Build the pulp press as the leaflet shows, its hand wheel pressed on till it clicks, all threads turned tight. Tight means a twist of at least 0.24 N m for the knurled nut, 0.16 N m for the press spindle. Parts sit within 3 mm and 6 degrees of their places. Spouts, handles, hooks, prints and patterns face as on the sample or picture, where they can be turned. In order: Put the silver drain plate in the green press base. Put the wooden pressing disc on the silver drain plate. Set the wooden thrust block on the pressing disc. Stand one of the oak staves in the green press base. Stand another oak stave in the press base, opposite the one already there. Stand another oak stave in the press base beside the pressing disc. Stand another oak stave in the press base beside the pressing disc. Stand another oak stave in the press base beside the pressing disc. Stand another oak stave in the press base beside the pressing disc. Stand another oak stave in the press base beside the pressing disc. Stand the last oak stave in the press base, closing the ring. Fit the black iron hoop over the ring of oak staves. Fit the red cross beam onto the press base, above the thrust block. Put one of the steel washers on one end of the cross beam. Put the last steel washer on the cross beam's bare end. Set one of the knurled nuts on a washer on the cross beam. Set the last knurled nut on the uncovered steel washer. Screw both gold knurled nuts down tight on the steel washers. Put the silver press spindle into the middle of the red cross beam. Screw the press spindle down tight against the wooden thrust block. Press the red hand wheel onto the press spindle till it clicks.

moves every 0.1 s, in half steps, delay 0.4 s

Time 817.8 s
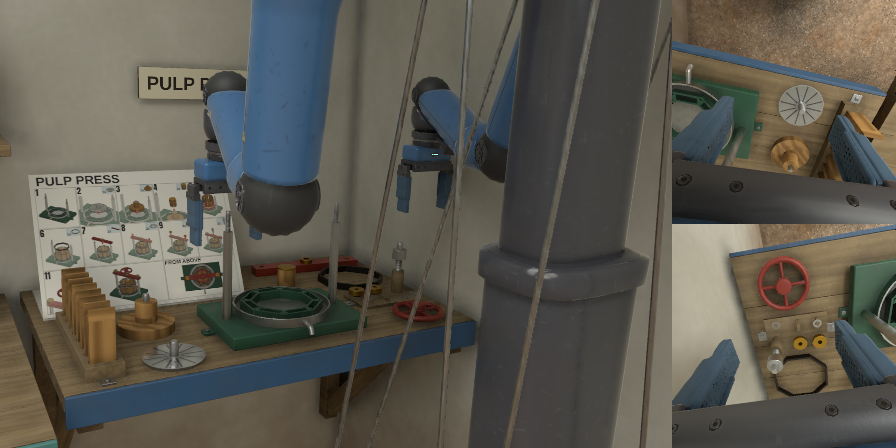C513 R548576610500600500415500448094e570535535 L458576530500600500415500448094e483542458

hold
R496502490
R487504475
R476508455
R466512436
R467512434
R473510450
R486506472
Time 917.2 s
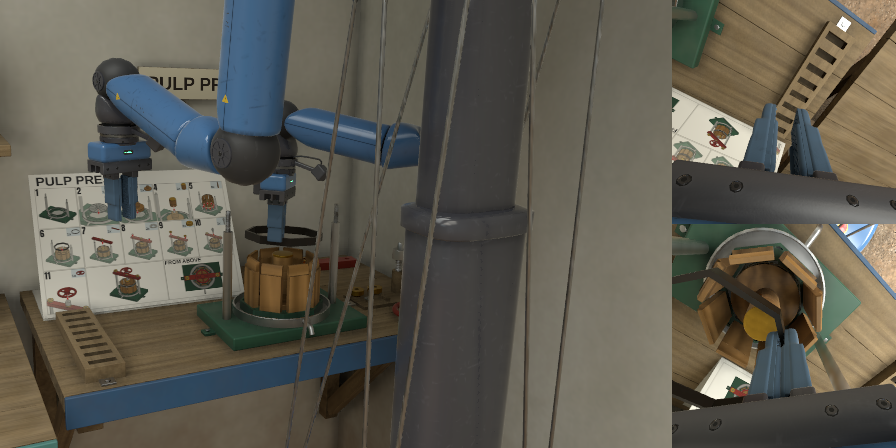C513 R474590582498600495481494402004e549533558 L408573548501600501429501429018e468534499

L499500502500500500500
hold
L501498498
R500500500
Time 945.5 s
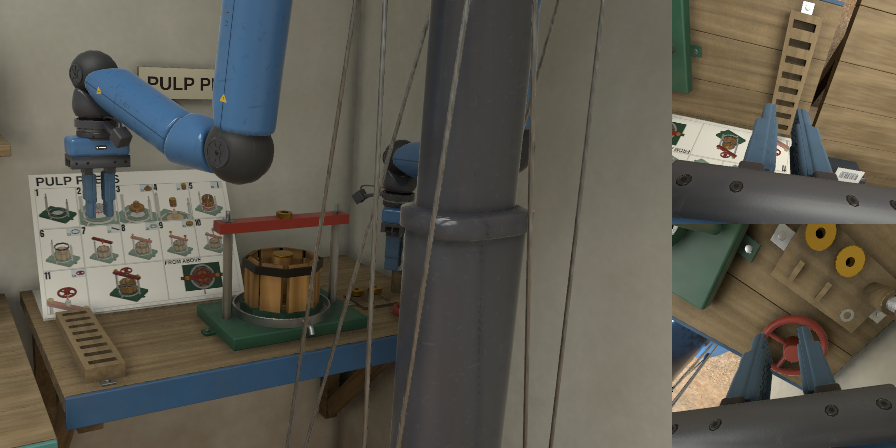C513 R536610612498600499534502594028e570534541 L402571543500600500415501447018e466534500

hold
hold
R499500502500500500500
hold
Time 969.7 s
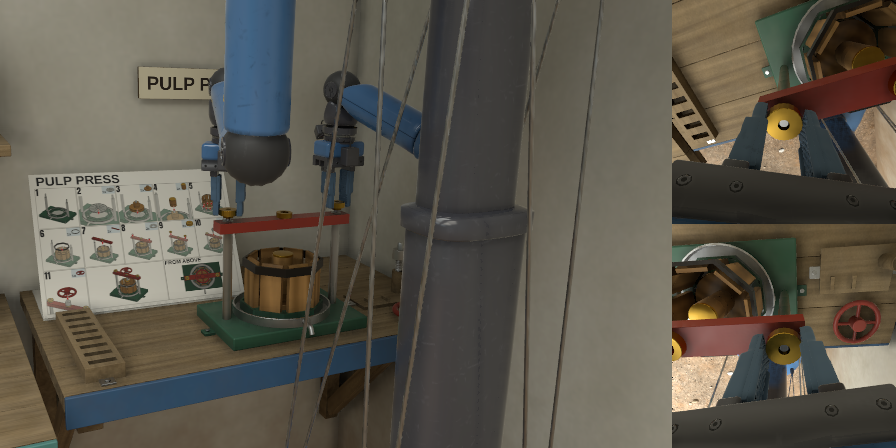C513 R503575604500600500583500556032e563535553 L452575575500600500600500498033e472534499

R501500498501618498500 L500498500500618500500
R501500498500618500500 L500498500500618500500
R501500498500618500500 L500498500500618500500
R499500497498618499500 L500498500500618500500
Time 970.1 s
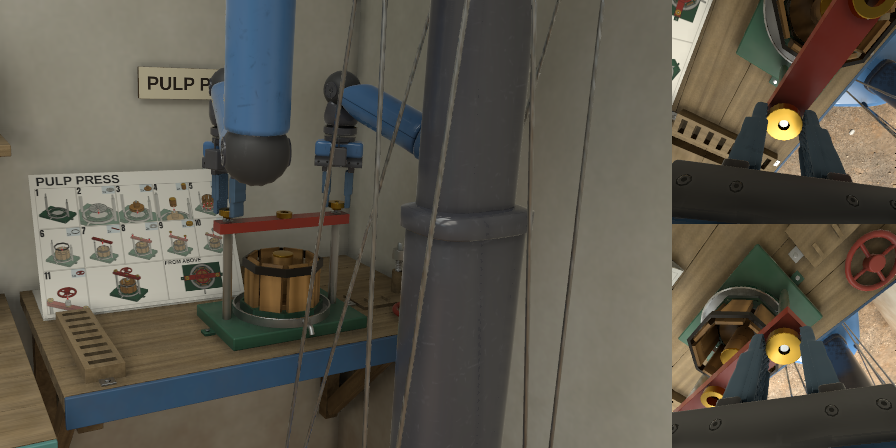C513 R503575604500600500598500483032e563535554 L452575575500600500571500429033e472534499

R498500499500620500500 L500498500500620500500
R498500499500618500500 L500498500500620500500
R498500499500618500500 L500498500500618500500
R500500500500618500500 L500498500500618500500
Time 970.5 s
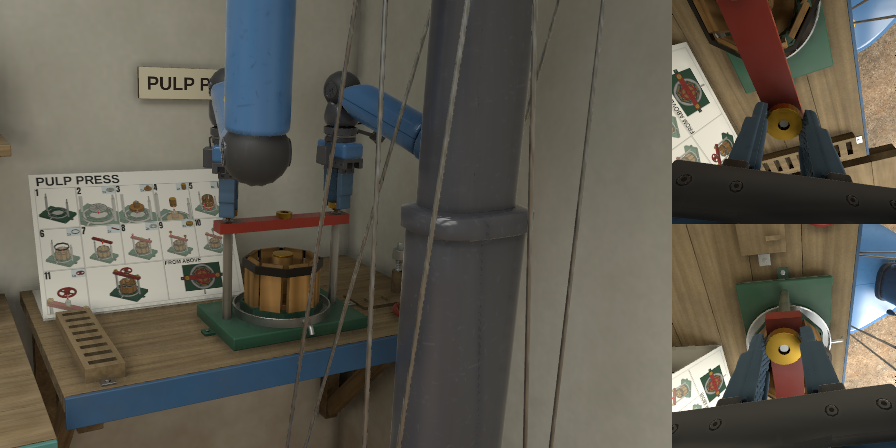C513 R503575604500600500548500413032e563535553 L452575575500600500489500401033e472534499

R499500502500618500500 L500498500500618500500
R499500502500618500500 L500498500500618500500
R499500502500620500500 L500498500500618500500
R499500502500620500500 L500498500500618500500
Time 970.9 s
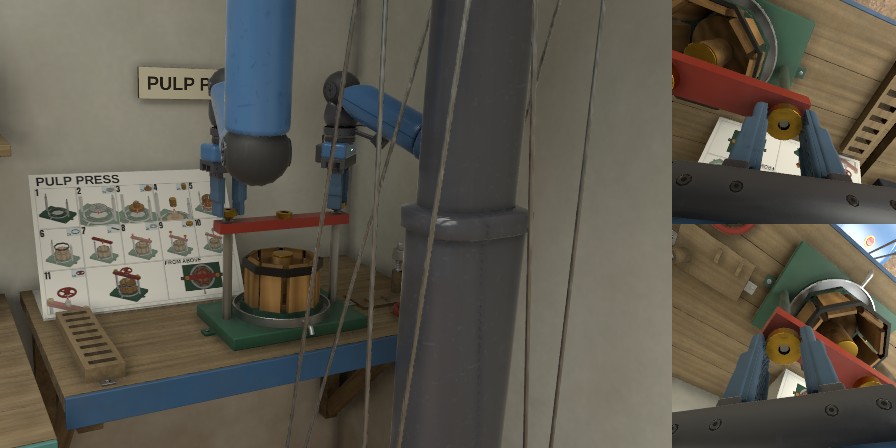C513 R503575604500600500462500408032e563535554 L452575575500600500416500446033e472534499

R499500502502618501500 L500498500500618500500
R501500503502618501500 L500498500500618500500
R501500503500618500500 L502498501500618500500
R501500503501618498500 L502498501500618500500
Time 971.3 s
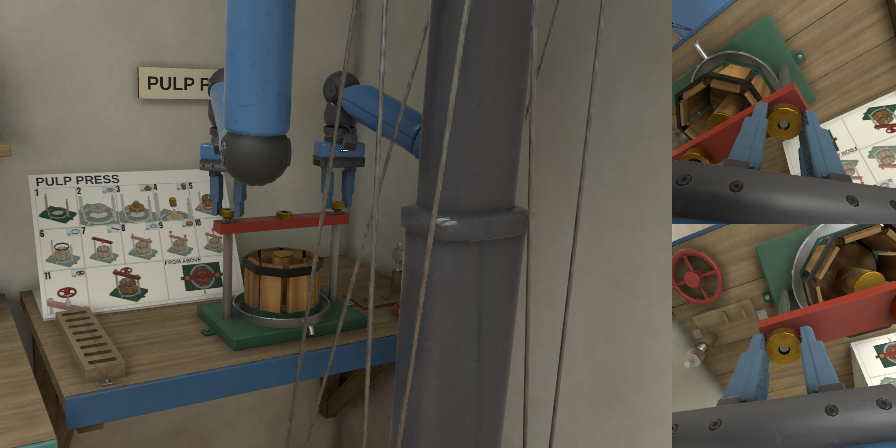C513 R503575604500600499404500472032e563535554 L452575575500600500405500532033e472534499

R501500503501618498500 L501498498500620500500
R502500501500618500500 L501498498500618500500
R502500501500620500500 L501498498500618500500
R502500501501616498500 L501498498500616500500
